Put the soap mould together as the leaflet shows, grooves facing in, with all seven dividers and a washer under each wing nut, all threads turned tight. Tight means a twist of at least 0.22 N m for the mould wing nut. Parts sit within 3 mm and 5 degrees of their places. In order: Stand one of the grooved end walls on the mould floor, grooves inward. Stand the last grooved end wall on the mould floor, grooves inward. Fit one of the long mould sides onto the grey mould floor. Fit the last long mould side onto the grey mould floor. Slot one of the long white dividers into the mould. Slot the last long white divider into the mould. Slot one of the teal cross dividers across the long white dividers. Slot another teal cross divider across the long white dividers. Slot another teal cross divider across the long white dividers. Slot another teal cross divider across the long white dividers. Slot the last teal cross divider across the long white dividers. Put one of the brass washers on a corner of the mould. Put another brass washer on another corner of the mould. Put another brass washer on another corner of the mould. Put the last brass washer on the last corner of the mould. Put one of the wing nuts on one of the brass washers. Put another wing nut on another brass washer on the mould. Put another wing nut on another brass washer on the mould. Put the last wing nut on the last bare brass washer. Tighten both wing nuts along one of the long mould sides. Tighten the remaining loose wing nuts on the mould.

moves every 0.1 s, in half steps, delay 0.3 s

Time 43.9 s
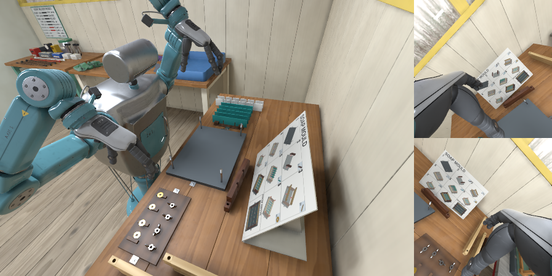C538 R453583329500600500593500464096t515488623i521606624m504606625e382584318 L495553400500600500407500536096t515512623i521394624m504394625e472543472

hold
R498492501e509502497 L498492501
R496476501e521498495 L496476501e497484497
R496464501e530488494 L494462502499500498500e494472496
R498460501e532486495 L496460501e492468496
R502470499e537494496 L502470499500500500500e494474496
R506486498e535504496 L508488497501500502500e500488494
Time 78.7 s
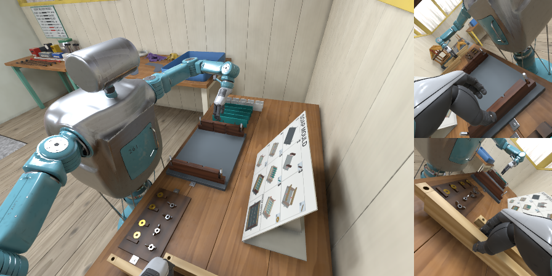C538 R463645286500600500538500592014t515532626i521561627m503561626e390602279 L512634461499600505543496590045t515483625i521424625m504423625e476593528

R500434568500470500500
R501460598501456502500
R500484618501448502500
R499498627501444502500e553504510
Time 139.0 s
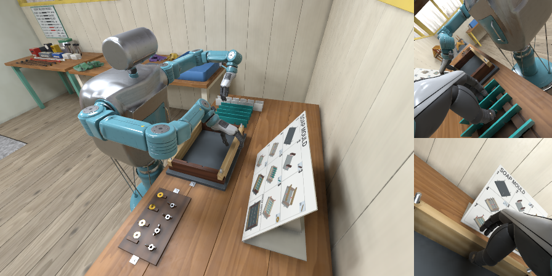C538 R524642415522597493583477449052t514513624i521580625m504580625e461592363 L526634514499600501541499591034t515477625i521428626m504428625e483593573

R417480405500470511500 L586510576492496501500t501485496i500509497m500505498e551498453
R414488402500470511500 L567534560494498500500t499500500i500501500m500502500
R414488402500470511500 L547554540497498499500t501493498i500505499m500503499
R413488405500470511500 L524558523t499507502i500496502m500499501
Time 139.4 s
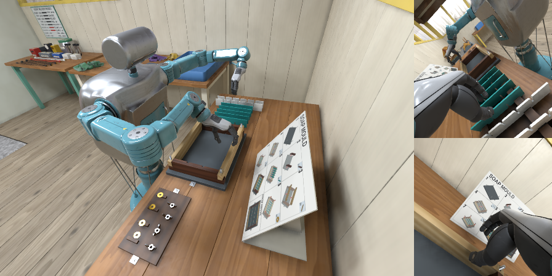C538 R511631401519598496591481462052t515513624i521580625m504580625e444586343 L544634529497600494539506592024t515472624i521433625m504433625e491593566

R415488404498470511500 L510546509t500505501i500497501
R415488404498470511500 L503526501
R415488404500470511500 L500510500500500500500
R415486404500470511500
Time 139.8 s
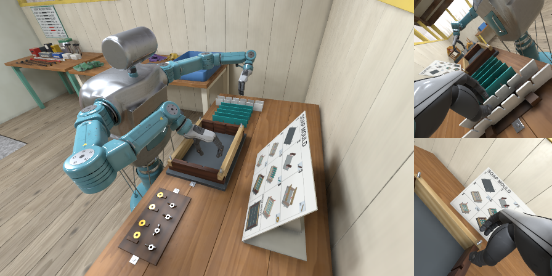C538 R491628378512599499598488485052t515513624i521580625m504580625e413587326 L552645537497600491538509592019t515469624i521436625m504435625e497597560

R415486404500470511500
R421488410500472511500
R429490418499474509500
R444492438498480507500
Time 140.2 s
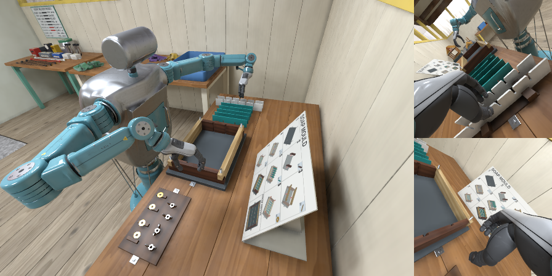C538 R475626361506600500600494504052t515513624i521580625m504580625e382590325 L552646536497600491538509592023t515472624i521434626m504435625e497597560

R462494456498486505500
R481498477
hold
R499502498501500502500
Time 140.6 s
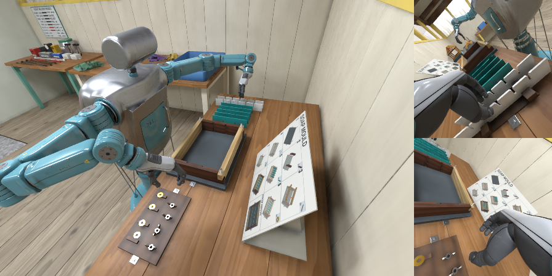C538 R462624346501600500598499520052t515513624i521580625m504580625e368592328 L552646536497600491538509592023t515472624i521434626m504435625e497597560

R500500500
hold
hold
hold
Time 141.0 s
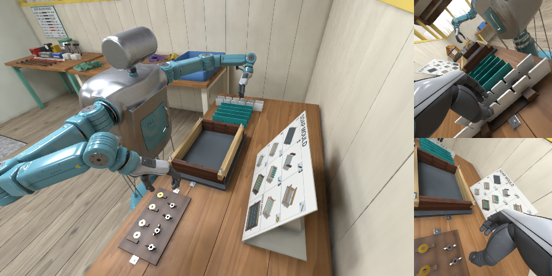C538 R460623344500600500598500522052t515513624i521580625m504580625e368592328 L552646537497600491538509592023t515472624i521434626m504435625e497597560

L499518498
L499534496
L499544498
L500540500
L500526500502500499500
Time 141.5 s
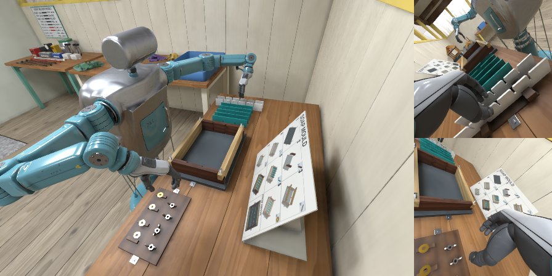C538 R460623344500600500598500522052t515513624i521580625m504580625e368592328 L552648536497600491537509592023t515472624i521434626m504435625e497598560

hold
hold
hold
Lt500496500i500506500m500505500
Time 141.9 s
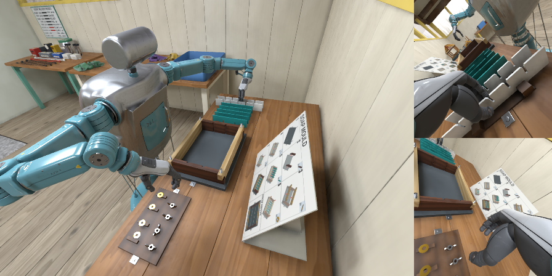C538 R460623344500600500598500522052t515513624i521580625m504580625e368592328 L552655536497600492538508592023t515472624i521434626m504435625e497600559

hold
Lt500496500i500506500m500505500
Lt500496500i500506500m500505500
Li500506500m500505500
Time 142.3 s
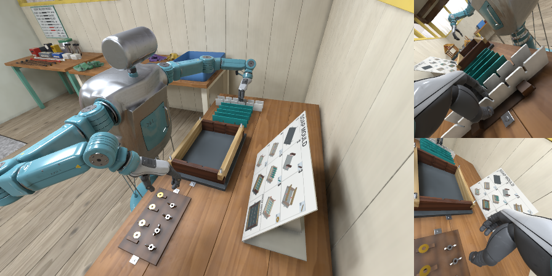C538 R460623344500600500598500522052t515513624i521580625m504580625e368592328 L552655536497600492538508592016t515469624i521438626m504438625e497600559

Lt500497501i500506500m500505500
Lt500496501i500507500m500505500
Lt500496500m500505500
Lt500494500m500505500
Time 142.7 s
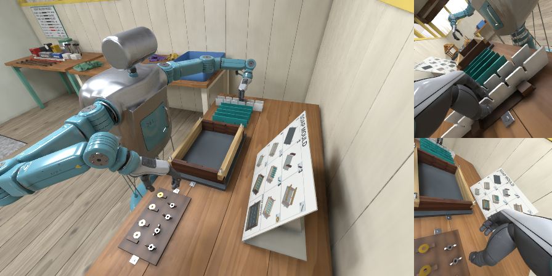C538 R460623344500600500598500522052t515513624i521580625m504580625e368592328 L552655536497600492538508592007t515466624i521445626m504444625e497600559

Lt500495498i500504498m500501499
Lt501490496i499507497m500501498
Lt501485494i499510496m500503497
L500494500t501484494i499511496m500504498
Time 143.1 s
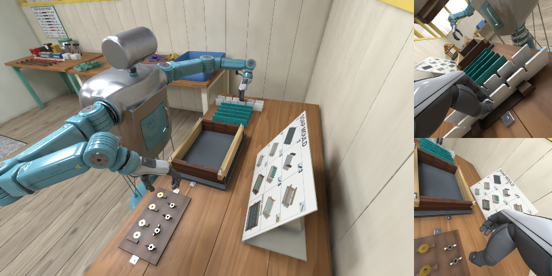C538 R460623344500600500598500522052t515513624i521580625m504580625e368592328 L552655536497600492538508592001t515464625i521448626m504448626e497600559

L500482500
L500462500
L500442500
L499426498
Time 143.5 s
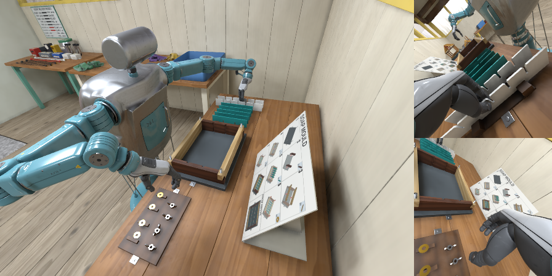C538 R460623344500600500598500522052t515513624i521580625m504580625e368592328 L552652536497600492537508592000t515462624i521448626m504448625e497600559

L497416499e498466505
L492416484500494500500
L483422460500484500500
L472442431500472500500
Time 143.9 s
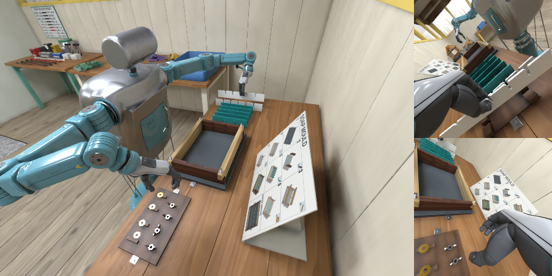C538 R460623344500600500598500522052t515513624i521580625m504580625e368592328 L552639536497600492538508592000t515462624i521449626m504447625e496595561

L461470408498462501500
L455490391498456501500
L452498383498454501500
L451500382498454501500
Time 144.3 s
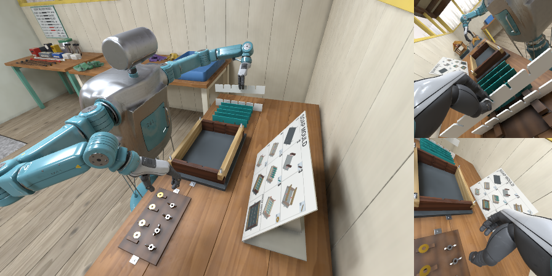C538 R460623344500600500598500522052t515513624i521580625m504580625e368592328 L547627523499600493520507598000t515462624i521449626m504447625e489592568

L452502383496454501500
L452502383496452500500
L451502382497452499500e515490490
L451500382497454499500
